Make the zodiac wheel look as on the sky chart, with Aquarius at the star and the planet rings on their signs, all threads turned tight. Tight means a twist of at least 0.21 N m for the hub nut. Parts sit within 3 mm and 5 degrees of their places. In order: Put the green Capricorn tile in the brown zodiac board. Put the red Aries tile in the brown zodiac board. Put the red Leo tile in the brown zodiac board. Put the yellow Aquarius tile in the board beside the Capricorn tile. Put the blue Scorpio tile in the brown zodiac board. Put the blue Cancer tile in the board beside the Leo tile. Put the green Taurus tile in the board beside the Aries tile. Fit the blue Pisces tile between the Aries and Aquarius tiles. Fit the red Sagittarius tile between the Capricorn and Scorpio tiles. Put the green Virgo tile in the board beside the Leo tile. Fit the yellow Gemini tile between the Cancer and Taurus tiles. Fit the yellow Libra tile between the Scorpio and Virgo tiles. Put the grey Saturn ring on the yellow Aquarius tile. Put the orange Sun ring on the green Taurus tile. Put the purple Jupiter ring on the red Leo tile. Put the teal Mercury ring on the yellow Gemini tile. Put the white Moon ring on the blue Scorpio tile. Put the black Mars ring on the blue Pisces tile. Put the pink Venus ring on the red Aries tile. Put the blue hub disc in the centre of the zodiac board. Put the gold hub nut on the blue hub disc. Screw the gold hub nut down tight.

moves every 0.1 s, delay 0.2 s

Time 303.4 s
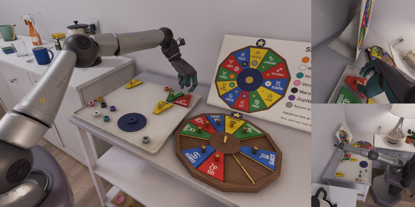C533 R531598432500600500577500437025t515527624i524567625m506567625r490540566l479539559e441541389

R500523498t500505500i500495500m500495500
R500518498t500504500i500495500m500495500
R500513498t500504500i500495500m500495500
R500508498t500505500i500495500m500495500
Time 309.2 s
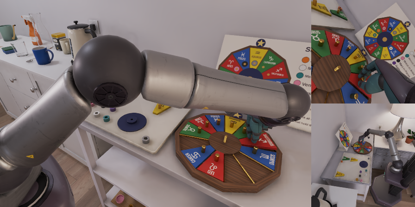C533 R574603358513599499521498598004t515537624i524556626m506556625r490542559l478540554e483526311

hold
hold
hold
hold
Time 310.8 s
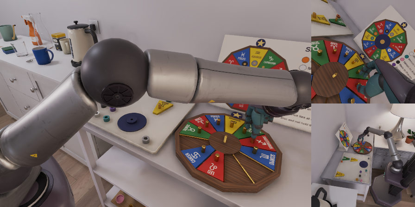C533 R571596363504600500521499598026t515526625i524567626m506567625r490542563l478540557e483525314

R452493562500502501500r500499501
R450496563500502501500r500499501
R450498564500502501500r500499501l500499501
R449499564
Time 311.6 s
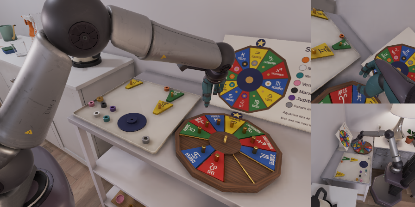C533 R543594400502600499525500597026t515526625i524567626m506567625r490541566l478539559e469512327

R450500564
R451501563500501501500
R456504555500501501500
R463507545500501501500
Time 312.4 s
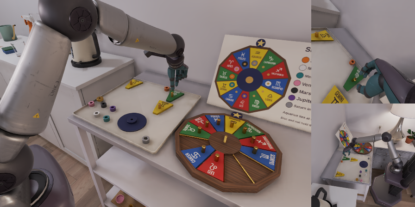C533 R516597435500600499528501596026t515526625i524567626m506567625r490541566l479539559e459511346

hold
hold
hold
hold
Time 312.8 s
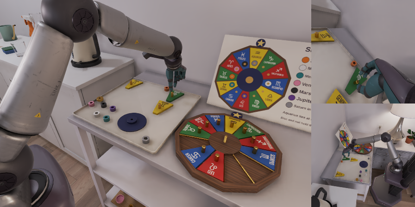C533 R516598436500600500528501596026t515526625i524567626m506567625r490541566l479539559e459511347

hold
hold
R500499498
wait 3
R500508498501501500500t500506500i500493500m500495500
R501516498
R501522498t500506500i500493500m500495500
R500522499t500505500i500493500m500495500e506507506
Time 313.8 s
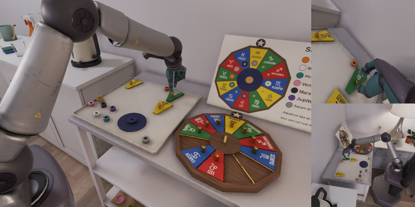C533 R516599436500600500528500596021t515529625i524564626m506565625r490541566l479539559e460512346

R500518499t500505500i500493500m500495500e505505506
R499514499t500505500i500492499m500495500
Rt500506500i500494499m500494500
Rt500502499i499497499m500499499
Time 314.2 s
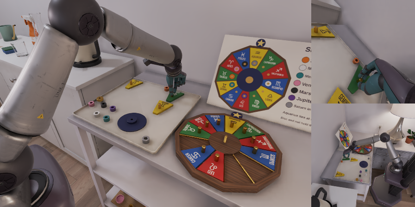C533 R516605436500600500529500596008t515534625i524557626m506559626r490541566l479539559e461513348

R500501499t501506498i499497499m500498498r500500499l500500499
Rm500498498r500500497l500500498
Rm500497499l500500497
Ri499497499r500500497
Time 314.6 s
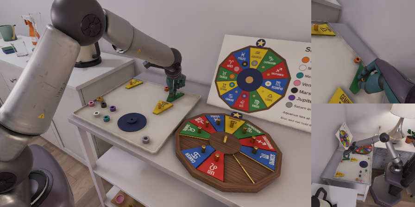C533 R516607436500600500529500596004t515536625i524553626m506557625r490541566l479539559e462514348

Rr500501497l500501498
Rt500506498
R500496499l500501499
R500490499
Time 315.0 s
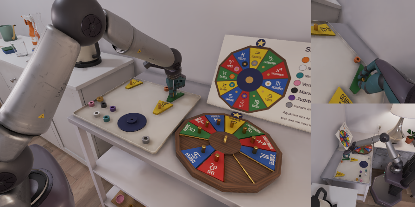C533 R516607436500600500529500596003t515537625i524552626m507557625r490541561l478540556e462514348

R501478496500502500500r500500499l501500499
R502465491500506500500m500496499
R506458480501514499500
R512458465501525499500
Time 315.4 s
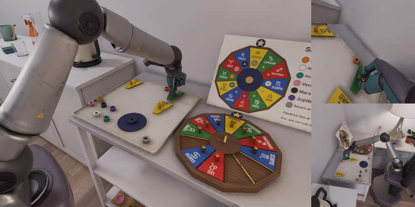C533 R516604435500600500530500595003t515537624i524553626m507558626r490541560l479540555e461513348

R516465453501535498500
R520476446501541498500
R521486443501543498500
R522494442501544498500
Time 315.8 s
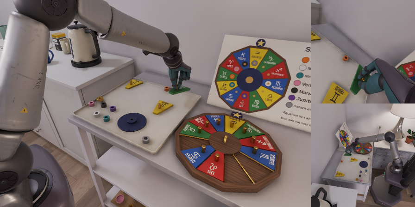C533 R520592425501600501555499584003t515537624i524552626m507557626r490541560l479540554e451505344

R521497442501544497500m499495498
R521498442501544497500t501506498
R521498442500544496500r500500499l500500499
R522498442499544497500
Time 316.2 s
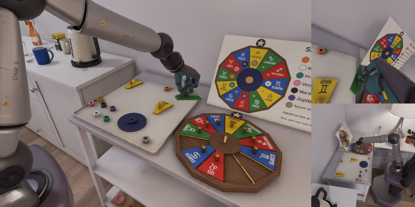C533 R527590404504600501590496544003t515537624i524552626m506557626r490541560l479540554e434500347

R521498443499544497500
R522498443498544496500
R521498443498544496500
R522498443497544497500
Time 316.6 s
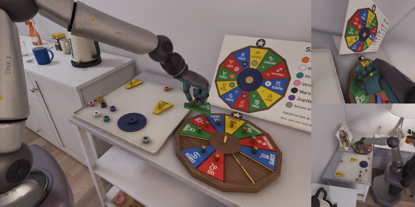C533 R533590388506600499600494503003t515537624i524552626m506557626r490541559l479540554e428502355

R522498443497544497500
R522499443497544498500
R522500443497544498500
R522500442497544498500
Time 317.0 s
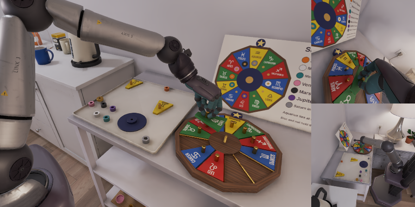C533 R540589370507600494589491456003t515537624i524552626m506557626r490541559l479540554e428510367

R522502442497544499500t501506499
R522506443497544499500t501505499m500496498l500500501
R520513448498540500500r500500501
R516523457498533500500
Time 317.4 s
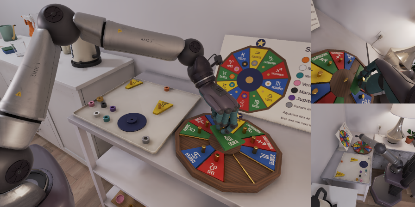C533 R548590349504599487553487416003t515537625i524552626m506557626r490541559l479540554e442524376

R511527469499523500500t501506498
R505526482499513500500t500505499m500497498
R502519491
hold
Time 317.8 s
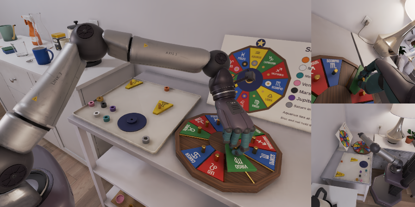C533 R552596339500599485527486405003t515537624i524552626m506557626r490541560l478540554e454532377

hold
hold
hold
R500503500499502501500
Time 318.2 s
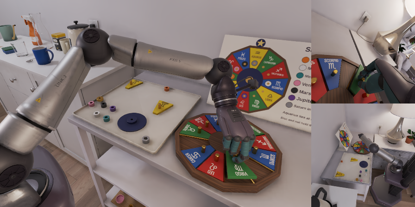C533 R552600337499599485524486404003t515536625i524552626m506557625r490541560l478540554e457535378

R500507500498504502500
R500509500
R500508500
R500506500501501500500
R500504501502500500500
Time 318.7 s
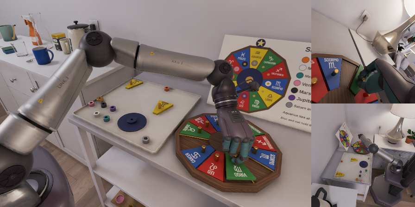C533 R553602338497599484521485404003t515536625i524552626m506557625r490541560l478540554e458537378

R500503500505500500500
R499503499507500500500
R499503498508500500500
R499503498507500500500
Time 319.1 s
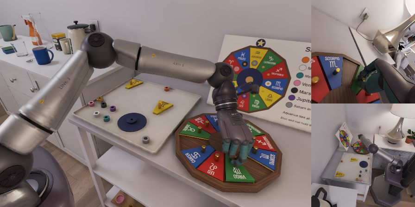C533 R553604338497599485521486403003t515537625i524552626m506557625r490541560l478540554e459538378

R499501498505500500500
Rm500495498e500500500
R500500499t501505498
hold
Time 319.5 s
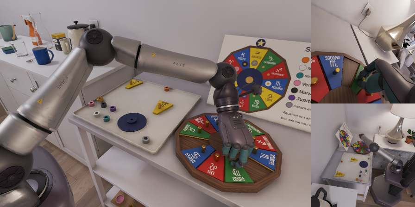C533 R553605337497600493521494402003t515537625i524552626m506558626r490541560l478540554e459535375

Rt501504498i499498499
Rt501504499
Rt500502500i500499500m500498499
Rt500501500i501500500m500501500
Rt500498500i500502500m500502500
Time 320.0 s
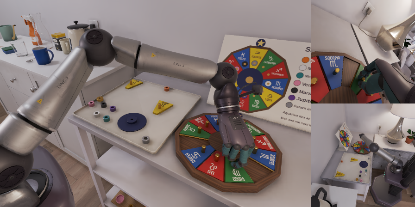C533 R553605337497600494521495402003t515537624i524553626m506558626r490541560l478540554e459535376

R500498500t500496500i500504500m500504500
R500494499t500489500i501515501m500510500r500500502l500500501
R499488499t500491500i499515499m500511499l500499502
R498482500i499510499m500505500l501499504
R496478504500499500500i499502499r500500502l501499503
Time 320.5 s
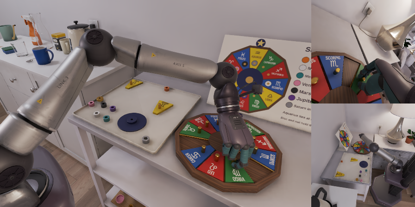C533 R553604338497600494521495402019t515530625i525562626m506566626r490541561l478540555e459535376

R489477514500495500500m500498500
R479478528501491500500m500498500r500500502l500500502
R468482543501486499500r500500502
R459487556502482499500l500500501
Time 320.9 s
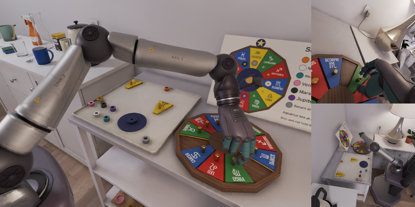C533 R552599339497600494522495403026t515526624i524567625m506568626r490541563l479539558e457532375

R453492564502480499500r500499501
R450496568502478500500r500499501
R449498570502478500500
R449499570502478500500
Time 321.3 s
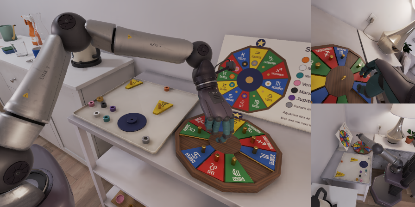C533 R539594358500600496541496409026t515526624i524567625m506567626r490541565l479539560e436523379

R450499570502478500500
R450500570502478501500
R450501570502478501500
R449501570502477501500
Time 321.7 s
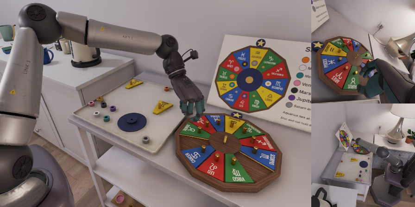C533 R523593381501600497562497422026t515526624i524567625m506567626r490540566l479539560e419519378

R453502565502479501500
R459505556502482501500
R469509542501486500500
R480512527501491500500
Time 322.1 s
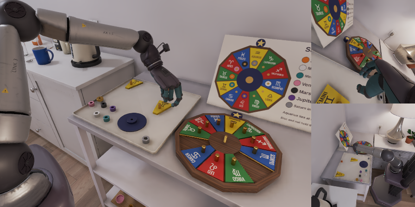C533 R509594401500600499578499437026t515526624i524567625m506567626r490540566l479539560e410518377

R489511514
R495507506
hold
hold
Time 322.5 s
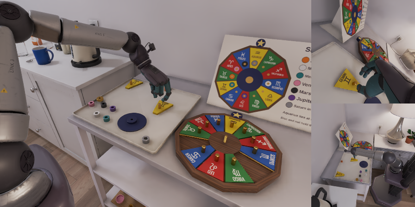C533 R501597413500600500585500447026t515526624i524567625m506567626r490540566l479539560e406519378

hold
hold
R500508498t500505500i500496500m500494500
R500516498500499501500
R500522498t500505500i500496500m500494500
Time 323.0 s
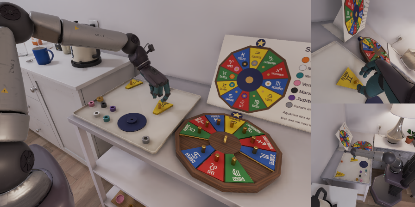C533 R501598413500600500585500448026t515526624i524567625m506567626r490540566l479539560e405519378

R500523499t500505500i500496500m500494500
R500519499t500504500i500496500m500494500
R500514499t500505500i500495500m500494500
Rt500505500i500495500m500494499
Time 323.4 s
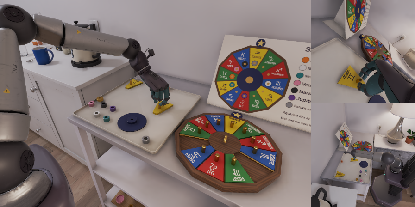C533 R501605413499600500586501448012t515533624i524561625m506559626r490540566l479539560e406521380

Rt501500500i500495500m500499499
Rt500502499i500499499m500499499
Rt501506498i499498499m500498499r500500499l500500499
Ri499499499r500500497l500500497
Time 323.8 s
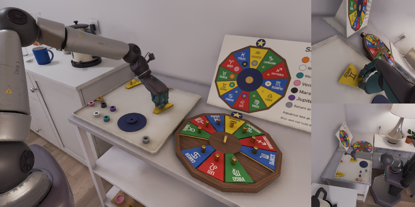C533 R501607413499600500586500448005t515535625i524557626m506554625r490540566l479539560e406522381

Rt501505499
Rr500500497l501500497
Rr500501498l501501498
R500496498
R500490498
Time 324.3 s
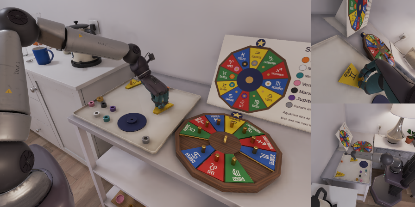C533 R501608413499600500586501448004t515537624i524558625m507553625r491540562l479539556e406522381

R501479496501498500500e496492492
R503466493501493500500e496484483
R508459485501485499500t500504499i499497499r499501499l500500499e498472470
R514459475502474499500e503460455
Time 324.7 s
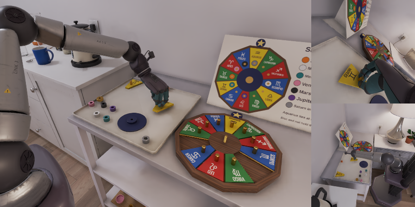C533 R501604413499600500586501449004t515537624i524558625m507553625r491541561l479540555e406521380

R519466467502466499500e511453443
R521476463503460499500m500498499r500500499e520453436
R521487462503459499500t500505498i500496499
R521494462503459500500r500500499
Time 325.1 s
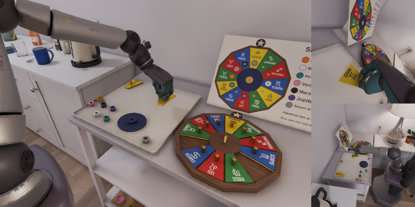C533 R505592405500600502597501475004t515537624i524558625m507553625r490542560l479540555e406510368

R520497464503461500500l500501499
R519497467503464500500t500505499e535481446
R517497469503467499500e530488456
R517497471503469499500e527493465
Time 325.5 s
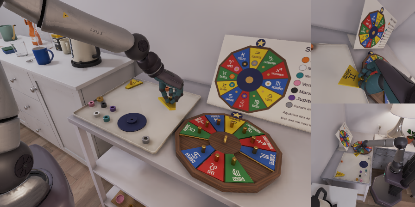C533 R512590394497600504598502520003t515537624i524558625m507552625r490541560l478541554e417498347

R517498471503470500500e527496471
R517497471503470500500
R518498470503467501500
R520498467503462501500
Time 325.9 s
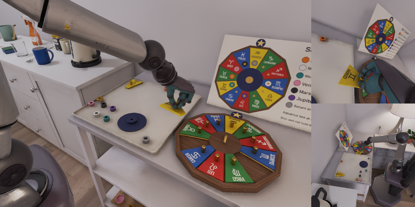C533 R517590385495600506586502551003t515537624i524558625m507552625r490542559l478541554e426495334

R523498464504459501500
R524498462504457502500
R524502462503457502500
R523507462502457503500
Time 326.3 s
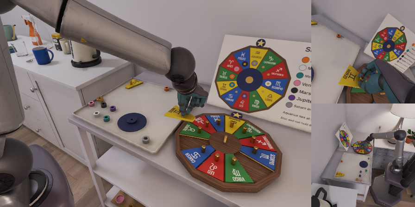C533 R523590375491599505559501581003t515537624i524558626m507552625r490542559l478541554e437496329

R520515466502462503500
R516524471501469503500
R510526480501479502500
R505525488501488501500
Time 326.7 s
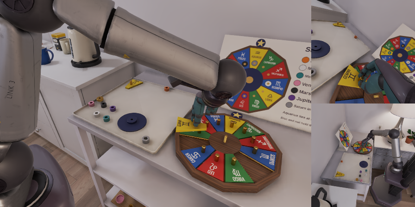C533 R531593362486599502513500599003t515537624i524558626m507552625r490542559l478541554e459505327

R501517494
R500509498500498500500
hold
hold
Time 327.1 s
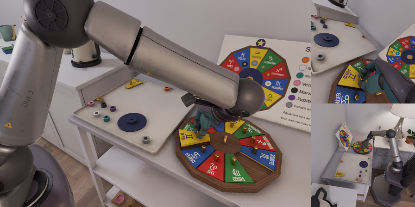C533 R532600359485599501503499600003t515537624i524558626m507552625r490542559l478541554e465509327

hold
Rt502504499i498495499r500500499
hold
hold
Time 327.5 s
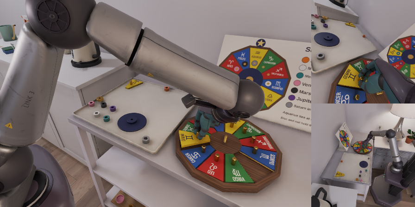C533 R532600359485599501503500600003t515537624i524558626m507552625r490542559l478541554e465509327

R499500500
hold
hold
R499499500
hold
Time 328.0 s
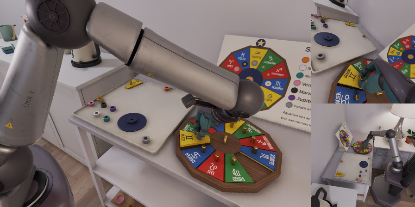C533 R532601359485599501503500600003t516537624i524558626m507552624r490542559l478541553e465509327

Rt500505499i499495498
R499499499502500501500
R500500497506499505500
R501502496510498508500
R501504497
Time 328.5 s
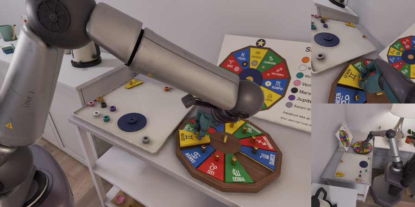C533 R532600359484599503503498600003t515537625i524558626m507552624r490542559l478541553e466509326

R500505498t500505498m500500501
R499506500502499502500
R499506499
R501506499501500499500
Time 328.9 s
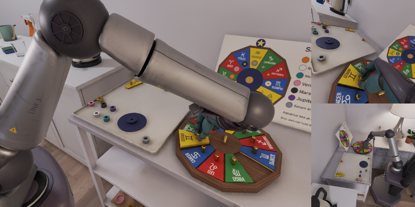C533 R532602359478597509501491600003t515537624i524558626m507552625r490542559l478541553e470512325

R502504499500500497500
R500503499500500495500
R498502500500500493500
R497502500500500492500t500504499i500496499
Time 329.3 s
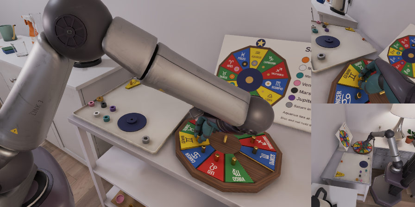C533 R533604359479597510501490600003t515537624i524558626m506552625r490542559l478541553e471513324

R497502500500500493500t500503499i500497499r500500501
Ri499496499l501499501
Ri499496498
Rr500500501
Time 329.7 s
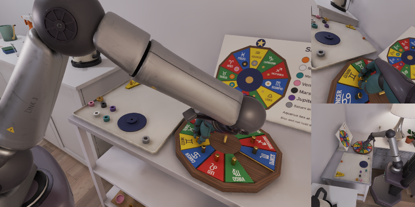C533 R532605359486599509500491600003t515537624i524558626m506552625r490541559l478541553e468511324

hold
hold
Rt500502500i499497500
Rt500501500i500499500
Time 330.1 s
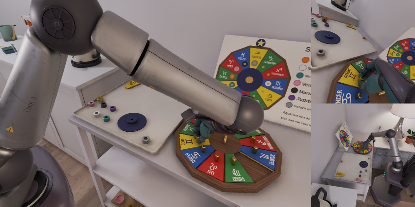C533 R532605359487599509500491600003t515537624i524558625m506552625r490541560l479540554e468511324

R499498499t500498500i500501500m500502500
R499496499t500496500i500504500m500504500
R499491500t500493500i500507500m500510500
R498485500t500491500i500510499m500516500r500500502l500500502
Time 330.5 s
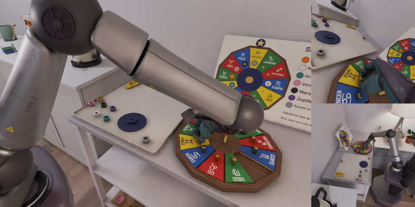C533 R532605359487599509500491600005t515536624i524560626m506552625r490541560l479540554e468511324

R497480503i500505499m500512500
R494477508500502499500m500506500r500500503
R486478522499504499500l500500502
R476480536499507499500r500500502
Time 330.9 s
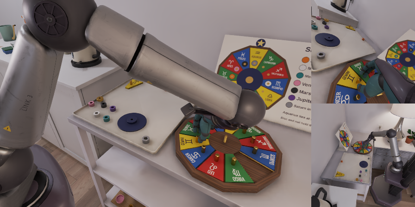C533 R532600359487599509500491600025t515527624i524568625m507567625r490541562l479540556e466509324

R466485552498509499500r500500502l500500502
R459489562498511498500
R454493568498512498500r500499501
R453496571498513497500r500499501l500499501
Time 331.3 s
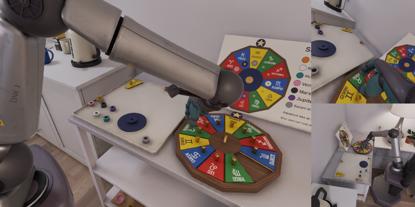C533 R523594374489599508509492599026t515526624i524568625m507568625r490541565l478540558e454502327

R453498571498513497500
R453499571498513498500
R453499571498513498500l501500500
R452499571498513498500
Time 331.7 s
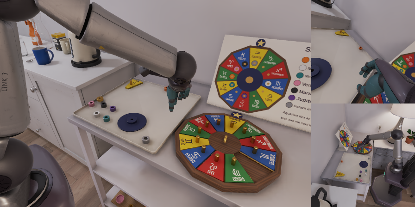C533 R509593397493600507523495597026t515526624i524568625m507568625r490540566l478539559e442498331

R452499572499513497500
R452499572499513498500e473502531
R453499572499513498500
R453498572498513498500
